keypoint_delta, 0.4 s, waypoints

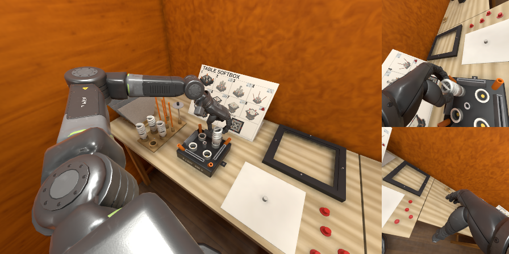R 456 186 -4, 0 100 0, 72 0 69, 96, tips 15 -12 123, 21 106 124, 4 106 125, -13 107 122, -28 104 102. L 103 446 445, 0 100 1, -100 0 0, 34, tips 16 -21 124, 24 -71 125, 6 -70 125, -9 -41 57, -21 -40 52. Base. Head 46 42. Camera 1398, -2 69 72, 100 2 0

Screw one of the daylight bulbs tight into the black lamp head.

R500500500500500500500500500 L500501500524500524475500470t500486497i499508498m500509497r499499499l500499499 B500500500
